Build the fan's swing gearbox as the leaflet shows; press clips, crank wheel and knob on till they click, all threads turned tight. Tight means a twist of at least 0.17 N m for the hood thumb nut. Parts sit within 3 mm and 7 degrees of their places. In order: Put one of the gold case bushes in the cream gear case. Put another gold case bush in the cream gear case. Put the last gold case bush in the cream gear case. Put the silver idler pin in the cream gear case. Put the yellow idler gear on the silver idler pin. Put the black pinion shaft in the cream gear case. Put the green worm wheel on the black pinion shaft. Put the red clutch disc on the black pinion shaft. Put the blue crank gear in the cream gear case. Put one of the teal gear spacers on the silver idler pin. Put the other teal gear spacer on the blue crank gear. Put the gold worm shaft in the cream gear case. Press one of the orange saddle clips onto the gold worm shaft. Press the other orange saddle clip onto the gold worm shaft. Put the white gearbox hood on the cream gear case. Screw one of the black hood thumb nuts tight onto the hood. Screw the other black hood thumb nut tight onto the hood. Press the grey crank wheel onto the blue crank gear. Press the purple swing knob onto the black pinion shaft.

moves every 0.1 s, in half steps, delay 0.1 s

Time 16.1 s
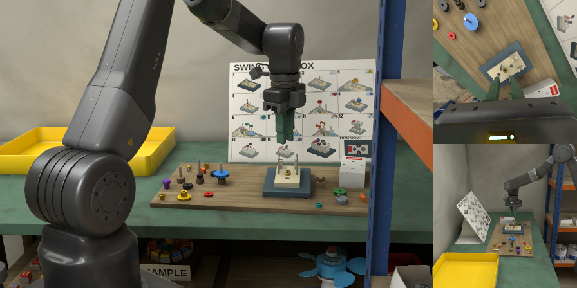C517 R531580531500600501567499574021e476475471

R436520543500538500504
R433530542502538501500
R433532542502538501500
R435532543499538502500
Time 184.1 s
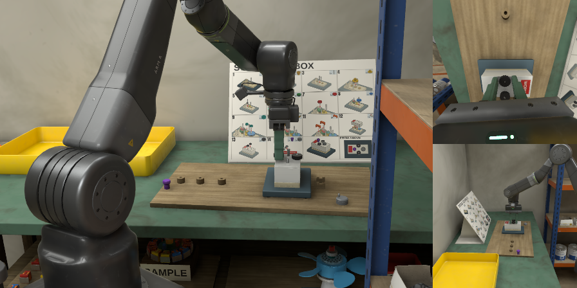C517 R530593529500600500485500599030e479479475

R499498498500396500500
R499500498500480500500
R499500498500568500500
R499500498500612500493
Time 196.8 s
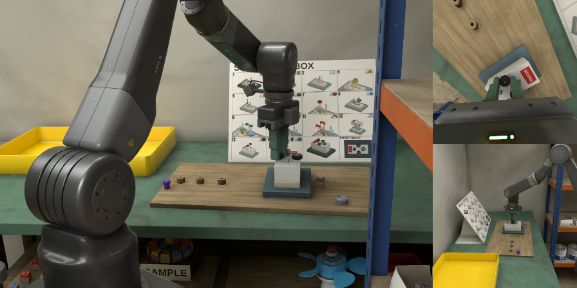C517 R530593529500600500579500562022e479479475

R500498500500622500500
R500498500500622500500
R500498500500620500500
R500498500500620500500
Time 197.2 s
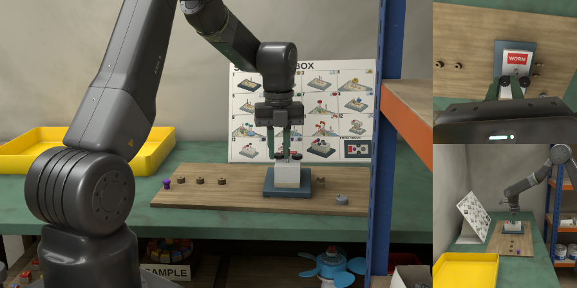C517 R530593529500600500597500477022e479479475

R500498500500620500500
R500498500500620500500
R500498500500620500500
R500498500500622500500
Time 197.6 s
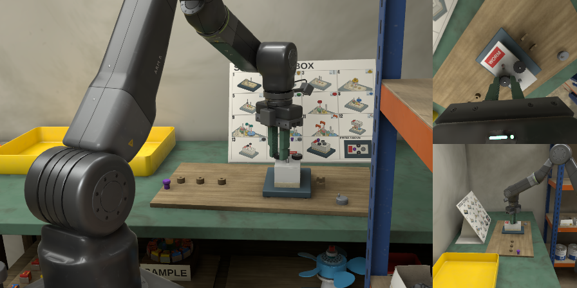C517 R530593529500600500543500410022e479479475

R501498498500622500500
R501498498500620500500
R501498498500620500500
R501498498500620500500
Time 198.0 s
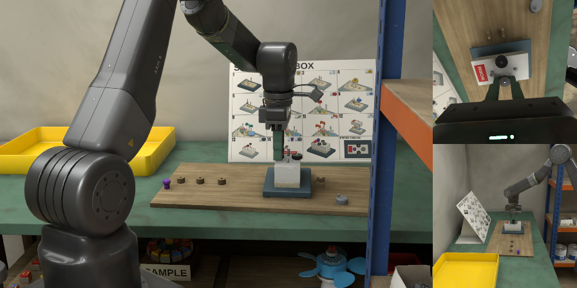C517 R530593529500600500456500410022e479479475

R501498498500620500500
R501498498498620499500
R501498498498622499510
R501498498500622500507
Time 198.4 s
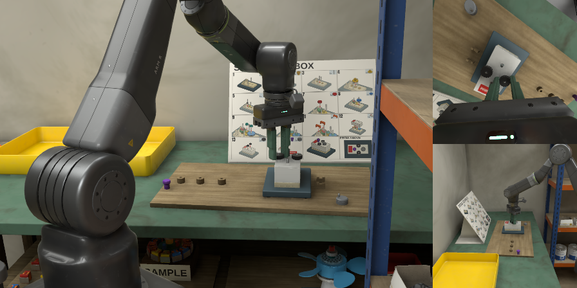C517 R530593529500600500402500478022e479479475

R501498498500604500500
R501498498500524500500
R499498498500438500500
R499498498500396500500
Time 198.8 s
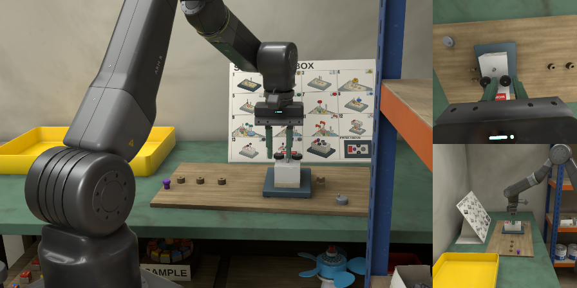C517 R530593529500600500400500499029e479479475

R498498499500388500500
R498500499500388500500
R499500498500388500500
R499498498500390500500
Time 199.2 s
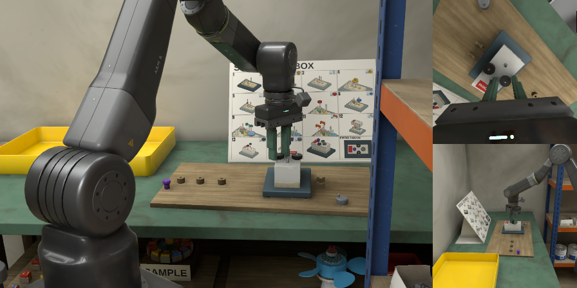C517 R530593529500600500434500425029e479479475

R499498498500390500500
R498498499500388500500
R500498500500388500500
R500498500500388500500
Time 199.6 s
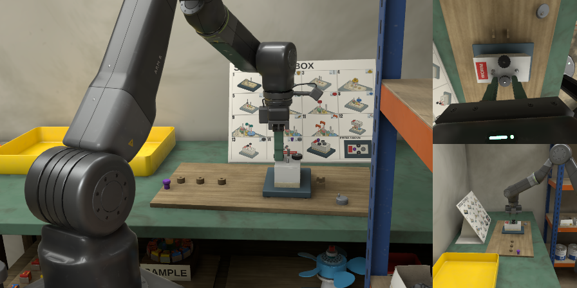C517 R530593529500600500510500401029e479479475

R499500498500388500500
R499500498500388500500
R499498498500388500500
R501498498500388500500
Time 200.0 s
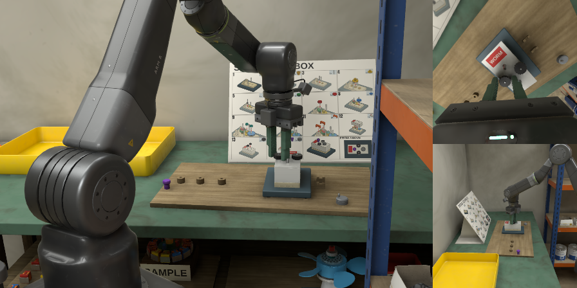C517 R530593529500600500581500441029e479479475

R501498498500388500500
R498498499500388500500
R498498499500388500500
R499498498500388500500
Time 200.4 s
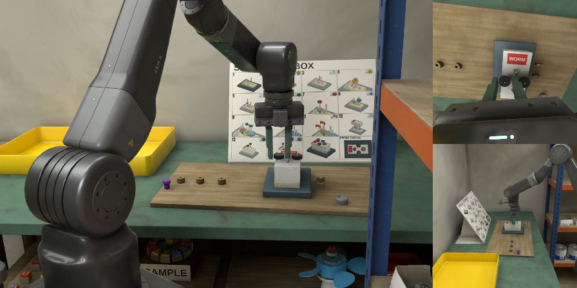C517 R530593529500600500598500520029e479479475

R501500498500390500500
R501500498500390500500
R499498498500388500500
R499498498500388500500
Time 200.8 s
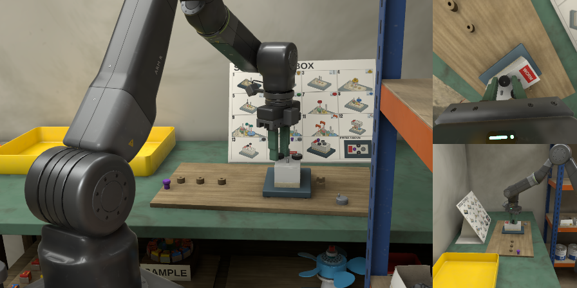C517 R530593529500600500552500586029e479479475

R498498499500388500484
R498498499500388500500
R499498498500404500500
R499498498500482500500
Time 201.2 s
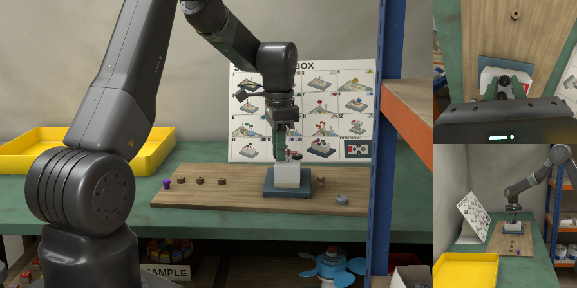C517 R530593529500600499475501597023e479479475

R501498498502568501500
R501498498502610501500
R501500498500616500500
R500500500500616500500
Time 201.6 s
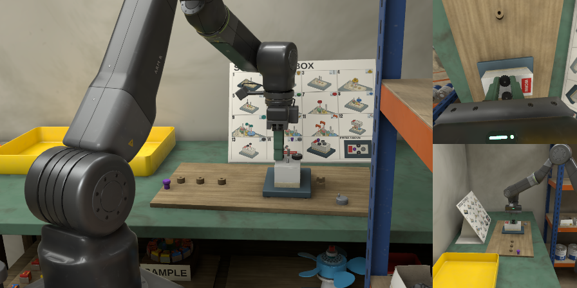C517 R530593529499600500539500592022e479479475

R500498500501618498500
R500500500501618498500
R500500500500616500500
R500498500500616500500
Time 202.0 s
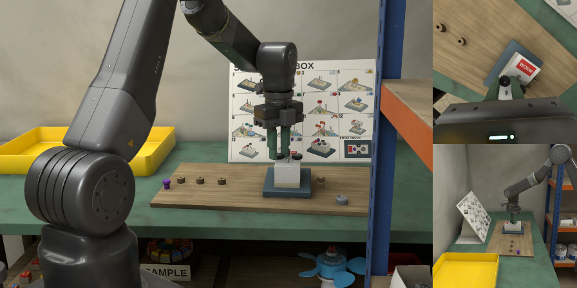C517 R530593529500600500596500529022e479479475

R501498498500616500500
R501498498500618500500
R500500500500618500500
R500498500500616500500
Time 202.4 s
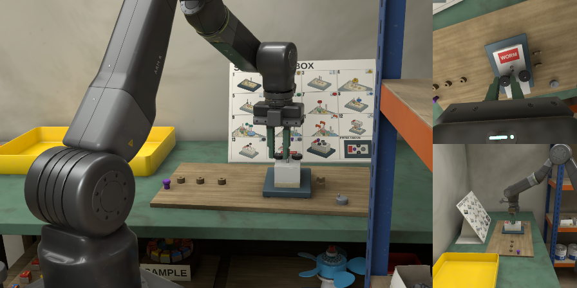C517 R530593529500600500584500446022e479479475

R500498500500616500500
R501498498500618500500
R501498498500618500500
R501498498500616500500
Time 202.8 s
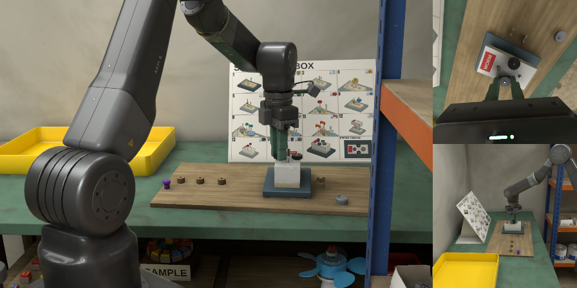C517 R530593529500600500513500401022e479479475

R501498498500616500500
R501498498501618498500
R500498500501618498500
R498498499500618500500
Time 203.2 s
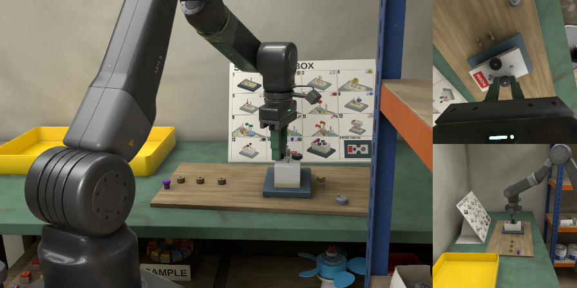C517 R530593529500600500433500426022e479479475

R498498499500618500500
R500498500500620500500
R500500500501612498500
R501500498501572498500
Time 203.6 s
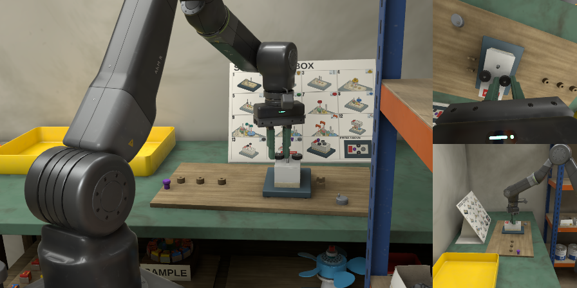C517 R530593529500600500400500501023e479479475

R501498498500528500500
hold
hold
R501498498501522498500
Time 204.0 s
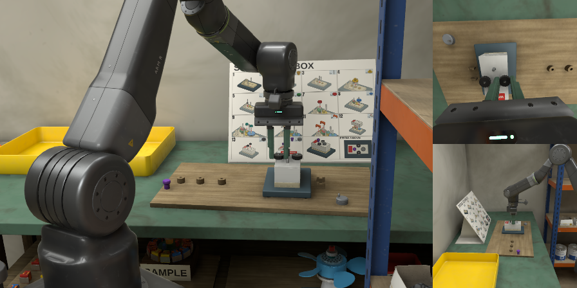C517 R530593529500600500401500512022e479479475

R501498498501540498500
R501498498500532500500
hold
hold
